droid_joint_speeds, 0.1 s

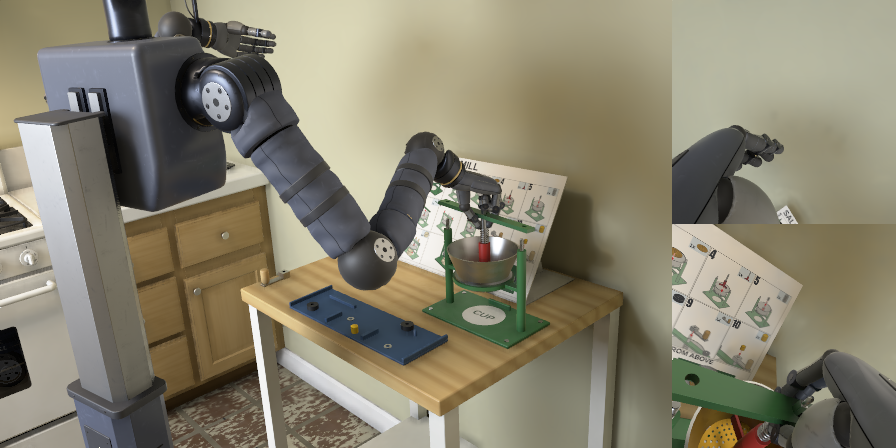R joints 5 35 0 112 7 -79 44, 524 -416 220, 14 -7 -99, 83 -54 16, 3, tips 16 39 122, 24 56 125, 6 57 123, -10 43 56, -22 42 51. L joints 56 37 -27 139 32 -91 133, 517 115 610, 59 -79 -19, -77 -62 16, 96, tips 15 12 123, 21 -106 124, 4 -106 125, -13 -107 122, -28 -104 102. Torso joints 917. Base. Camera -670 -989 693, 74 59 -33, 60 -80 -8

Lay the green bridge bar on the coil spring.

[0.00, -0.01, -0.01, -0.04, -0.02, 0.04, 0.00, 1.00, 0.000, 0.000, 0.000, 0.000, 0.000, 0.000, 0.000, 0.000, 0.000, 0.000, 0.000, 0.000, 0.000, 0.000, 0.000, 0.00, 0.00, 0.00, -0.01, 0.00, 0.00, 0.00, 0.00, 0.000, 0.000, 0.000, 0.000, 0.000, 0.000, 0.000, 0.000, 0.000, 0.000, 0.000, 0.000, 0.000, 0.000, 0.000, 0.000, 0.000, 0.000, 0.00]
